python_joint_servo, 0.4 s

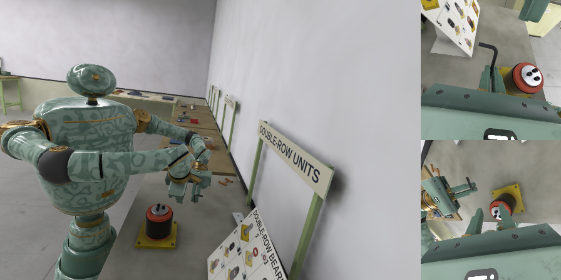R joints 98 10 -87 63 147 -96 55, 517 38 245, -22 45 -86, 37 -78 -50, 35. L joints 62 57 -64 111 100 -51 -5, 509 143 176, 37 -69 -62, -88 -47 -1, 6. Torso joints 369. Base. Camera 912 -508 667, -47 83 -29, 84 52 13
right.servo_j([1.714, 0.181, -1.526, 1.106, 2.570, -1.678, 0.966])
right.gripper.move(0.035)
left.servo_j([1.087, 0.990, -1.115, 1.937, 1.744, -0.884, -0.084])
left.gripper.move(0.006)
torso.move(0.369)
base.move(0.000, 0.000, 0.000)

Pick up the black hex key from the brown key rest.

right.servo_j([1.679, 0.117, -1.491, 0.998, 2.547, -1.599, 0.958])
left.servo_j([1.089, 0.909, -1.089, 1.858, 1.906, -0.920, -0.289])
left.gripper.move(0.000)
